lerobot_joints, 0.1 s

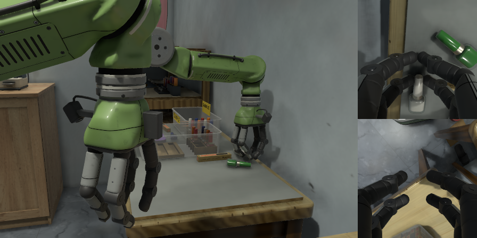R joints -24 -39 83 64 128 137 72, 390 -57 134, -1 0 -100, 17 99 0, 24, tips 18 -20 147, 18 20 147, -18 20 146, -18 -20 146. L joints 32 37 15 32 37 -102 31, 570 472 34, 5 -8 -100, -85 -52 0, 0, tips 19 7 146, 18 -8 146, -18 -10 147, -18 15 147. Torso joints 703. Base. Camera 533 -370 337, -21 95 -23, 97 22 1
{"right_j1.pos": -24.2, "right_j2.pos": -39.3, "right_j3.pos": 83.0, "right_j4.pos": 63.5, "right_j5.pos": 128.4, "right_j6.pos": 137.0, "right_j7.pos": 72.1, "right_grip.pos": 19, "right_thumb_x.pos": 18.4, "right_thumb_y.pos": -20.1, "right_thumb_z.pos": 146.8, "right_index_x.pos": 18.4, "right_index_y.pos": 19.8, "right_index_z.pos": 146.5, "right_middle_x.pos": -18.4, "right_middle_y.pos": 20.0, "right_middle_z.pos": 146.3, "right_ring_x.pos": -18.4, "right_ring_y.pos": -20.0, "right_ring_z.pos": 146.3, "left_j1.pos": 31.7, "left_j2.pos": 37.5, "left_j3.pos": 15.0, "left_j4.pos": 32.3, "left_j5.pos": 37.4, "left_j6.pos": -102.0, "left_j7.pos": 30.8, "left_grip.pos": 0, "left_thumb_x.pos": 18.6, "left_thumb_y.pos": 6.9, "left_thumb_z.pos": 146.3, "left_index_x.pos": 18.4, "left_index_y.pos": -7.9, "left_index_z.pos": 146.4, "left_middle_x.pos": -18.4, "left_middle_y.pos": -10.4, "left_middle_z.pos": 146.9, "left_ring_x.pos": -18.4, "left_ring_y.pos": 15.2, "left_ring_z.pos": 147.2, "t1.pos": 703.3, "forward.pos": 0.0, "left.pos": 0.0, "turn_left.pos": 0.0}

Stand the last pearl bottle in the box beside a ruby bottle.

{"right_j1.pos": -24.1, "right_j2.pos": -39.3, "right_j3.pos": 82.9, "right_j4.pos": 63.5, "right_j5.pos": 128.4, "right_j6.pos": 137.0, "right_j7.pos": 72.1, "right_grip.pos": 19, "right_thumb_x.pos": 18.4, "right_thumb_y.pos": -20.2, "right_thumb_z.pos": 146.8, "right_index_x.pos": 18.4, "right_index_y.pos": 20.2, "right_index_z.pos": 147.0, "right_middle_x.pos": -18.4, "right_middle_y.pos": 20.3, "right_middle_z.pos": 146.4, "right_ring_x.pos": -18.4, "right_ring_y.pos": -20.3, "right_ring_z.pos": 146.4, "left_j1.pos": 29.5, "left_j2.pos": 36.4, "left_j3.pos": 17.4, "left_j4.pos": 33.2, "left_j5.pos": 33.0, "left_j6.pos": -105.4, "left_j7.pos": 35.2, "left_grip.pos": 0, "left_thumb_x.pos": 18.6, "left_thumb_y.pos": 5.6, "left_thumb_z.pos": 146.9, "left_index_x.pos": 18.4, "left_index_y.pos": -7.6, "left_index_z.pos": 146.0, "left_middle_x.pos": -18.4, "left_middle_y.pos": -7.4, "left_middle_z.pos": 146.0, "left_ring_x.pos": -18.4, "left_ring_y.pos": 11.7, "left_ring_z.pos": 145.9, "t1.pos": 703.4, "forward.pos": 0.0, "left.pos": 0.0, "turn_left.pos": 0.0}
